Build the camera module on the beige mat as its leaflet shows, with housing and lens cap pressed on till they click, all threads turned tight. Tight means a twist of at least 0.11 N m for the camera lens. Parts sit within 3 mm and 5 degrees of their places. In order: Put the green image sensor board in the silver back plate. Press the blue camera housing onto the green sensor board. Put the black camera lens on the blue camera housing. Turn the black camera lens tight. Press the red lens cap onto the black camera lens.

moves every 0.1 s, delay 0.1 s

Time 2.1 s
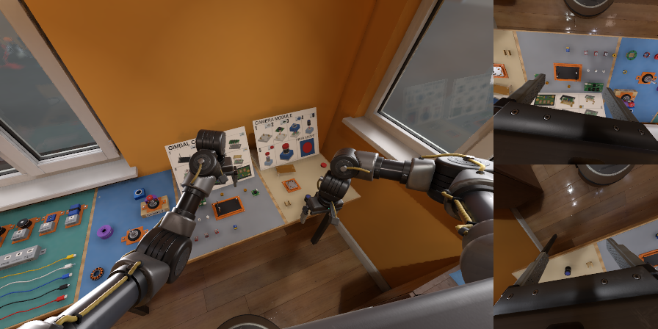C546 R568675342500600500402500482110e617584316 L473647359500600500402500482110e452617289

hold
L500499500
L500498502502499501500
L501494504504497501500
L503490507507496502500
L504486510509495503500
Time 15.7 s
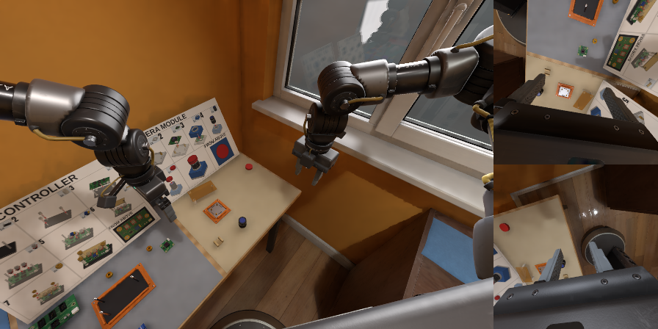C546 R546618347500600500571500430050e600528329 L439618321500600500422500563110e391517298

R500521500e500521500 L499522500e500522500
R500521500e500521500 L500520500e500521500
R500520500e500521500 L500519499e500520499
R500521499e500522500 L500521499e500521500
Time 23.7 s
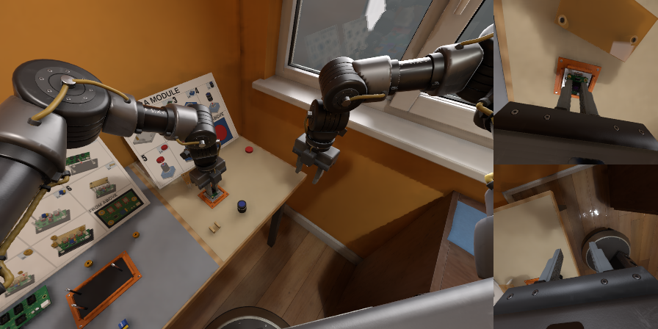C546 R546617347500600500571500430050e600527329 L469642351500600499567500574015e430539316

L500500500
hold
hold
hold
hold
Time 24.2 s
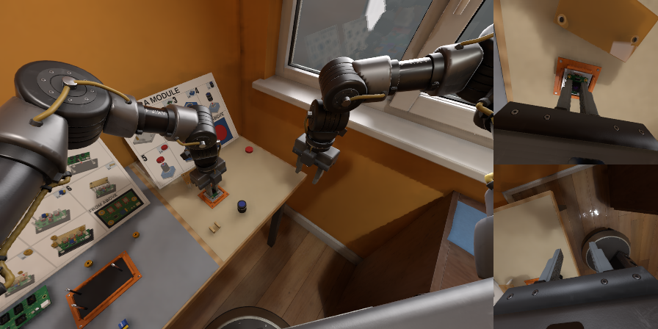C546 R546617347500600500571500430050e600527329 L469642351500600500567500574015e430539316

hold
L499500500500500500512
hold
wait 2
L500499499
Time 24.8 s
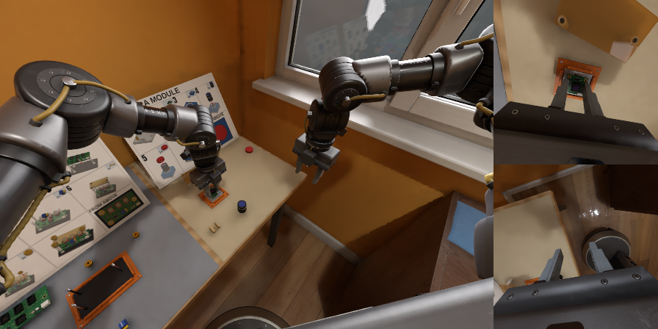C546 R546617347500600500571500430050e600527329 L469643351500600500567500574027e430539316

L500492499
L500483500
L498470498501500500500
L493460495501500500540
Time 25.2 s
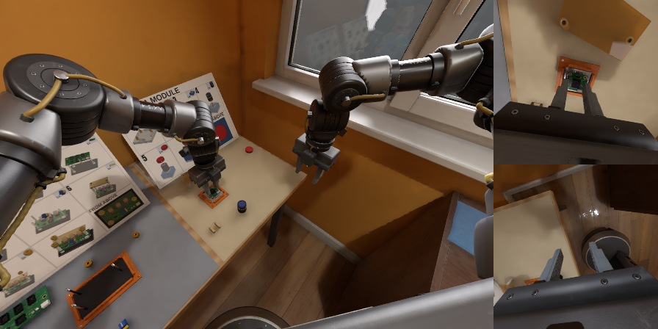C546 R546617347500600500571500430050e600527329 L468636351500600500567500574027e429534315

L480460487502500499540
L468467479502500499540
L459478472502500499529e450474482
L455486470502499499500e448480479
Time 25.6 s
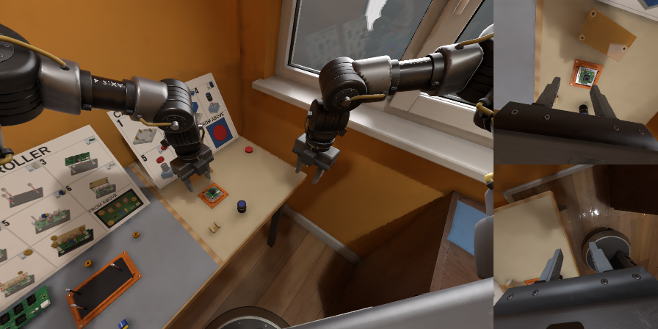C546 R546617347500600500571500430050e600527329 L457622343501600504567497574071e413521309

L453492468503499498500e445486476
L453494468503499498500
L454494469502500499500
L453494469502500499500
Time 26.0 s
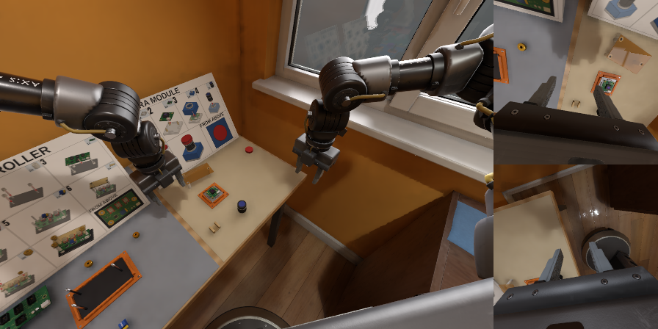C546 R546617347500600500571500430050e600527329 L438619330503600508566492575072e391517298

L454493468503499499500e444505463
L453493468503499498500
L454494468503499498500
L454495468503500498500e449514448
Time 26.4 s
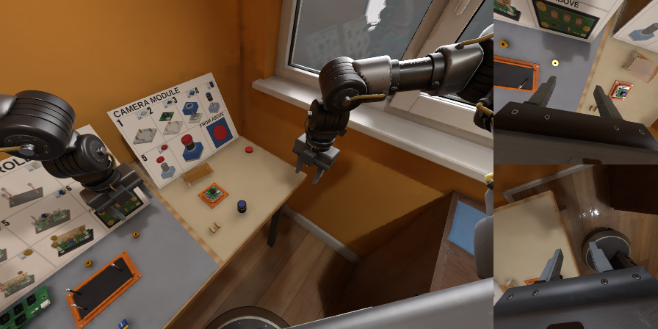C546 R546616347500600500571500430050e600527329 L419616317506599513565486575072e368519280

L456495468504500498500e452519443
L455495467504499498500
L456496466505499498500
L457496464505499497500
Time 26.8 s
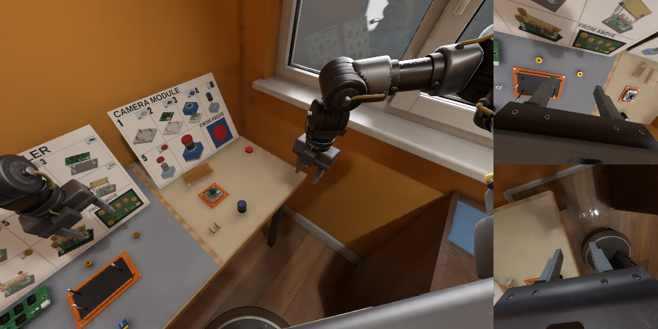C546 R546617347500600500571500430050e600527329 L400614303509598519564479574072e349527254

L458496464506499497500
L459497464506499496500
L459497464506500496500
L459497465505500496500
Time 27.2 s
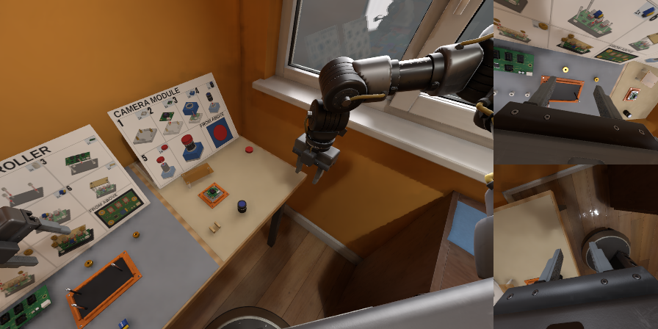C546 R546617347500600500571500430050e600527329 L383613288515595528562469572072e340546218

L459498466504499497500e507548436
L458498466503499498500e512531443
L455497466502499499500e514509448
L453496467501499499500e514494455
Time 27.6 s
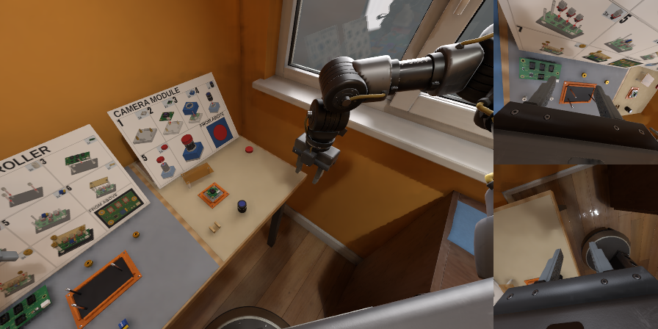C546 R546616347500600500571500430050e600527329 L366612274519592534560462571072e345560193

L451496468499499500500e511487467
L451497470498499500500e508484477
L450497472496500501500e505477487
L449497474495500502500e503473497
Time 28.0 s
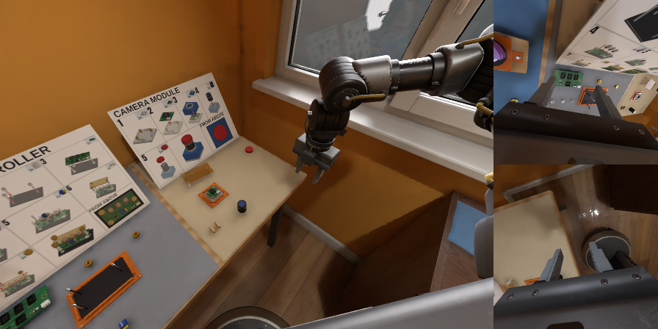C546 R546616347500600500571500430050e600527329 L346611261519593532559463572072e349554181

L448498476494499503500e499473504
L447500478493499504500e496474513
L445501480492499505500e494472520
L445502483491499505500e492475527
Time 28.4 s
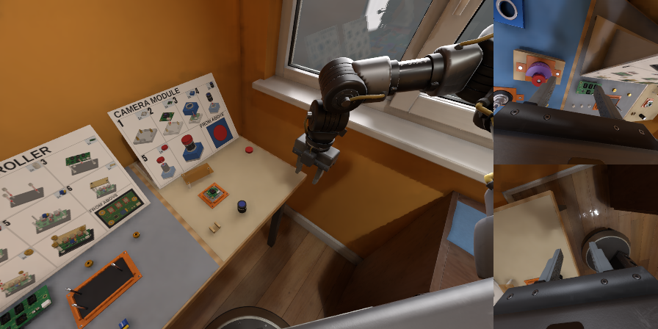C546 R546617347500600500571500430050e600527329 L324610251514596523560473575072e348543185

L449503486491499505500e491482531
L455504490491500506500e491488532
L460506493492500506500e491492533
L466510495493499505500e492499530
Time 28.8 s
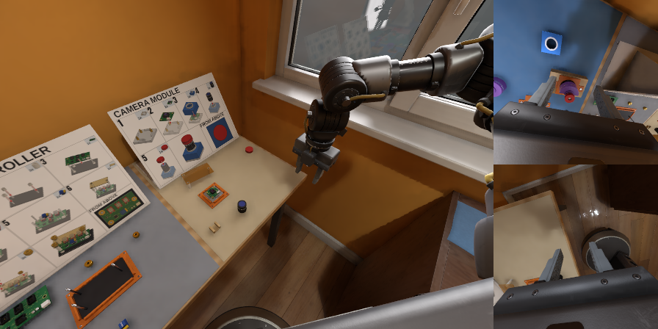C546 R546617347500600500571500430050e600527329 L305611245507599512561486578072e344536197

L471514496494499504500e493505527
L473517496494500504500e493510527
L477521496495500503500e495511522
L483528497496499503500e496512516
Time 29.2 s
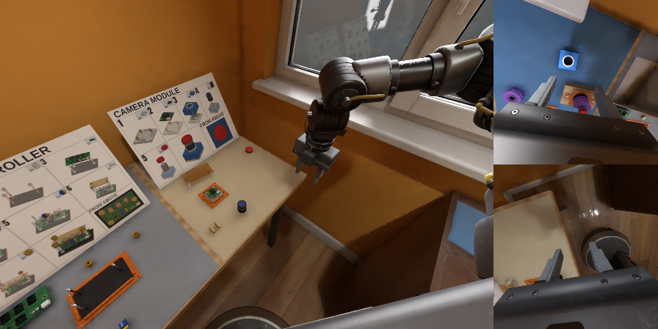C546 R546617347500600500571500430050e600527329 L294617243502600504562496579072e342539208

L487532498e496517515
L489534499498499502500e497517512
L493538498e498514511
L496537500
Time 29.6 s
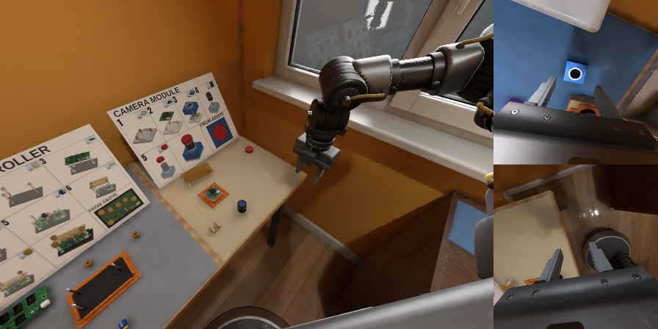C546 R546616347500600500571500430050e600526329 L290628242500600500561499579072e341543212

L498529500
L500519500
L500508500
hold
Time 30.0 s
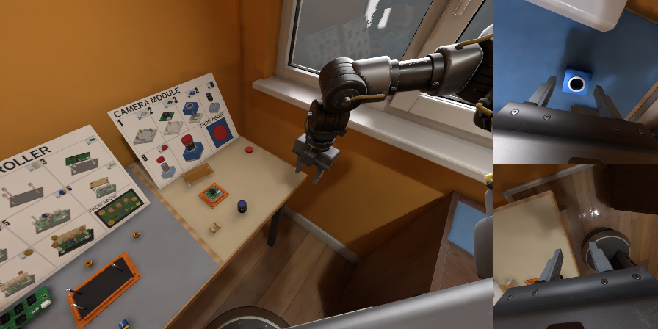C546 R546617347500600500571500430050e600527329 L289639242500600500561500579072e340547214

hold
hold
L500507501
L501513501
L502516500499501500500
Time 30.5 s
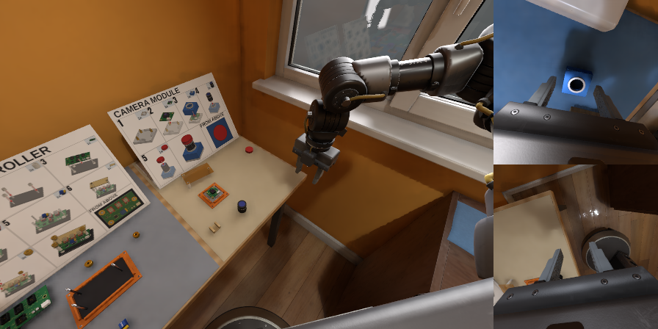C546 R546617347500600500571500430050e600527329 L289641242500600500561500580072e340548215

L501513501
L500508501
hold
hold
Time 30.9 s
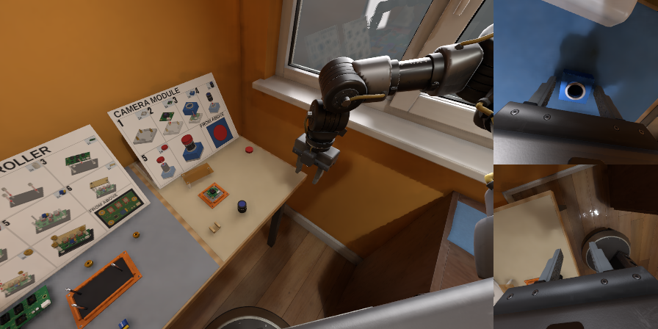C546 R546617347500600500571500430050e600527329 L289646242500600500561500579072e340548217

L500500500500500500470
hold
hold
hold
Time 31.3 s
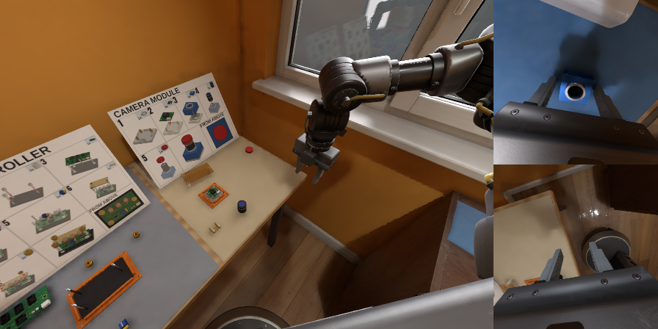C546 R546617347500600500571500430050e600527329 L289646243500600500561500579062e340548217

hold
hold
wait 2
L501492500
L500482500
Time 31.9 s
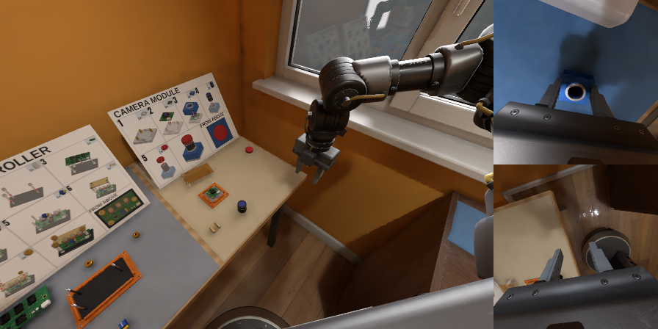C546 R546617347500600500571500430050e600527329 L289646242500600499561501579051e340548217

L500469500e501499490
L501459500
L504456501501500499500e502484491
L506456500e503471494
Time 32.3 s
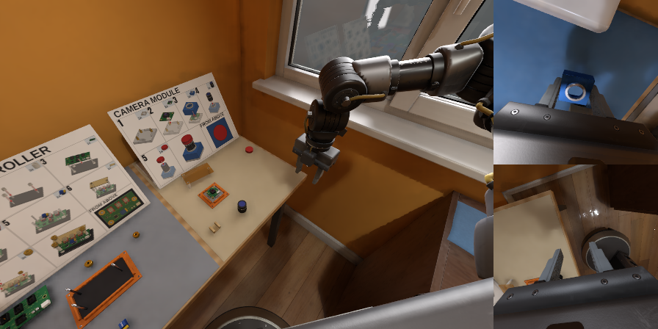C546 R546617347500600500571500430050e600527329 L289632243500600500561500579051e340545213

L510458500501500498500e505465493
L518460503504500497500e508462485
L528463504506500496500e511463476
L537471505507500495500e513472467
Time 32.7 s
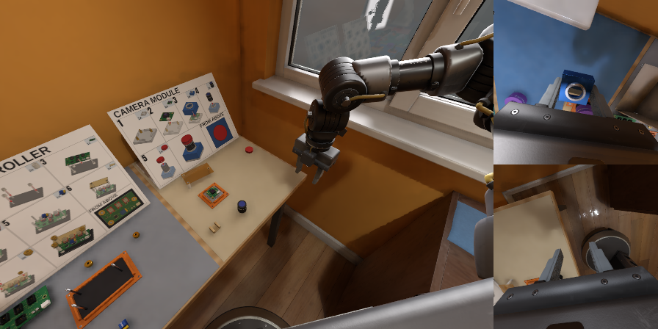C546 R546617347500600500571500430050e600527329 L295616244502600504561495579051e344530206

L544483508509500494500
L549492511510500493500
L553496514510501493500
L557497517510501494500
